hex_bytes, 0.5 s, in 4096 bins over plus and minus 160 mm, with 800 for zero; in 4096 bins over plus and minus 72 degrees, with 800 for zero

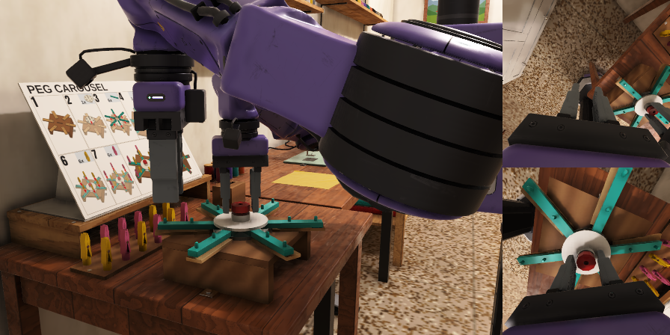R -20 225 745, 0 100 0, -100 0 -8, 41. L -98 128 495, 0 100 0, -2 0 100, 28. Base. Camera 346, 0 21 98, 100 1 0

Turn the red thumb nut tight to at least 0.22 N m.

7FF8038018038038B8FDF800800800800800800B4D800800800
